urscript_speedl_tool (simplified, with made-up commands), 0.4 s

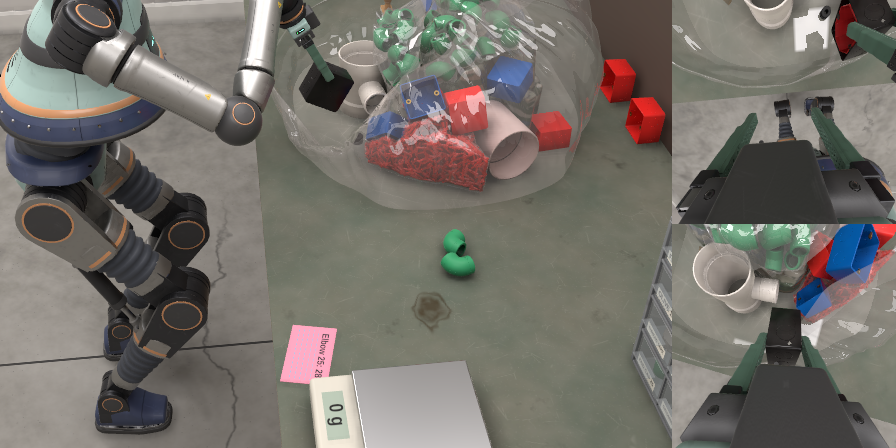R -32 933 1649, 42 89 17, 31 3 -95, 49. L -161 863 1785, -1 100 -1, 11 -1 -99, 80. Camera 1130, 0 63 78, 100 1 0

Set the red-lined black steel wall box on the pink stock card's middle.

right: speedl(in_tool([-0.012, -0.002, -0.032, 0.00, 0.00, 0.00]), a=5)
right: rq_move(131)
left: speedl(in_tool([0.000, 0.000, 0.000, 0.00, 0.00, 0.00]), a=5)
left: rq_move(0)
